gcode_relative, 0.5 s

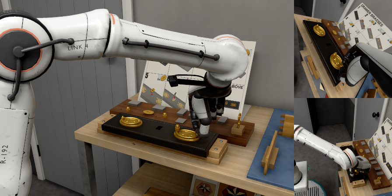R 563 -202 59, 0 1 -100, 85 53 0, 5, tips 25 47 155, 26 84 157, 10 63 101, -14 58 91, -31 57 82. Base. Camera -158 -458 471, 80 47 -37, 50 -87 -3

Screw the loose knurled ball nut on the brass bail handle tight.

G91 G1 X0.0 Y0.0 Z0.0 A0.0 B0.0 C0.0 S0.0
M100 (thumb) -8.9 10.5 -0.9
M100 (index) 7.5 -10.4 -0.8
